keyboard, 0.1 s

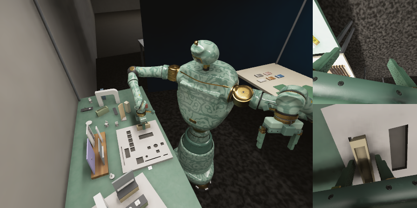R -141 860 830, 0 100 0, 31 0 -95, 46. L 460 541 387, -2 97 -26, 100 -1 -9, 110. Base. Camera 908, -3 62 79, 100 5 0

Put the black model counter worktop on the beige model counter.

R> a7 r18 w5 e1 z4
